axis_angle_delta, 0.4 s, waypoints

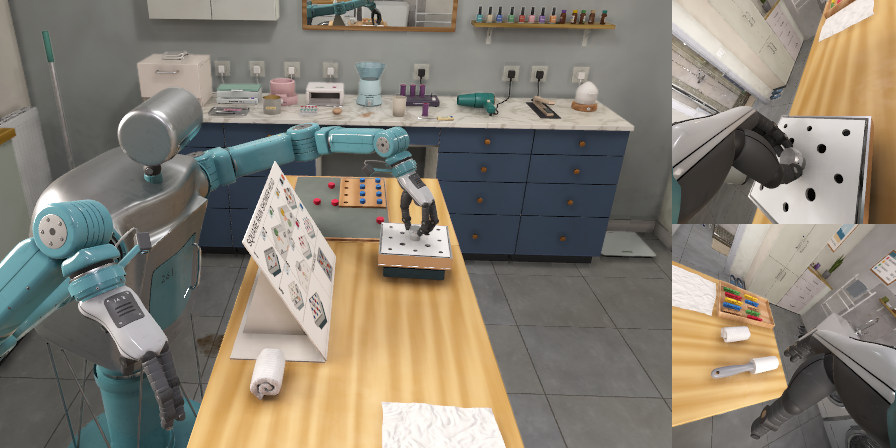R 465 -553 1072, 0 0 -100, 87 -50 0, 96, tips 15 -12 123, 21 106 124, 4 106 125. L 694 271 936, 0 1 -100, -87 49 1, 23, tips 16 -25 124, 21 -64 125, 4 -63 124. Base. Camera 836 -1047 1588, -23 87 -44, 97 26 1

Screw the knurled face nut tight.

right position: 0.0 0.0 0.0
left position: 0.0 0.1 0.0; rotation: -0.01 -0.01 -1.00 32.6; gripper: 0.9; thumb: 0.0 -0.5 -0.1; index: 0.0 0.4 -0.1; middle: 0.0 0.1 0.0
base: 0.0 0.0 0.0
